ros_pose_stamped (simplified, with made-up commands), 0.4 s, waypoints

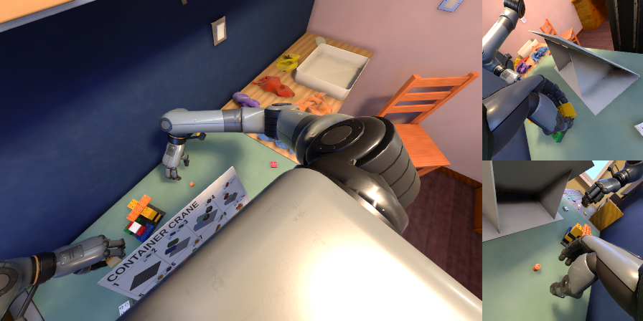R 515 -79 93, 1 1 -100, -38 92 0, 50, tips 17 13 124, 27 80 125, 6 80 125, -13 40 66. L 361 231 154, -1 1 -100, 8 100 1, 27, tips 17 -24 124, 25 -68 124, 6 -67 125, -13 -42 57. Base. Camera 101 -44 738, 38 -34 -86, -66 -75 0
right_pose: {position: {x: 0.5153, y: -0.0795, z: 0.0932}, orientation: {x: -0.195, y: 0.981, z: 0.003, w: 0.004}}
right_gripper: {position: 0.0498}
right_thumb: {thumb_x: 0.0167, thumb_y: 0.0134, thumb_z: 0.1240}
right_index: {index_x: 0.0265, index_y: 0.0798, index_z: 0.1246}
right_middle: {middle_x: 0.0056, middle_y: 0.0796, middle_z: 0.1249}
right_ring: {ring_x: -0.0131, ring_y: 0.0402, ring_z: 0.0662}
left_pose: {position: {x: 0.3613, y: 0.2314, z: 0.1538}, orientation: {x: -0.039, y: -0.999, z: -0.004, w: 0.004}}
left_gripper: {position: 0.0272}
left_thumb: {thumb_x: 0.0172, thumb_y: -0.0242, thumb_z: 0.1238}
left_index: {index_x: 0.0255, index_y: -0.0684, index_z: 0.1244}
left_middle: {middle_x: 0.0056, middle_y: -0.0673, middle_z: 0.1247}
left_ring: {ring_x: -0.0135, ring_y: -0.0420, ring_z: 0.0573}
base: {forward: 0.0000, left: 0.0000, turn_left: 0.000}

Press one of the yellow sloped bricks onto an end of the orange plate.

right_pose: {position: {x: 0.5153, y: -0.0796, z: 0.0932}, orientation: {x: -0.195, y: 0.981, z: 0.003, w: 0.003}}
right_gripper: {position: 0.0499}
right_thumb: {thumb_x: 0.0167, thumb_y: 0.0138, thumb_z: 0.1240}
right_index: {index_x: 0.0265, index_y: 0.0795, index_z: 0.1245}
right_middle: {middle_x: 0.0056, middle_y: 0.0797, middle_z: 0.1248}
right_ring: {ring_x: -0.0133, ring_y: 0.0406, ring_z: 0.0659}
left_pose: {position: {x: 0.4385, y: 0.1228, z: 0.1813}, orientation: {x: 0.111, y: -0.994, z: -0.001, w: 0.004}}
left_gripper: {position: 0.0128}
left_thumb: {thumb_x: 0.0180, thumb_y: -0.0345, thumb_z: 0.1218}
left_index: {index_x: 0.0255, index_y: -0.0640, index_z: 0.1236}
left_middle: {middle_x: 0.0056, middle_y: -0.0616, middle_z: 0.1230}
left_ring: {ring_x: -0.0132, ring_y: -0.0412, ring_z: 0.0577}
base: {forward: 0.0001, left: 0.0000, turn_left: 0.000}
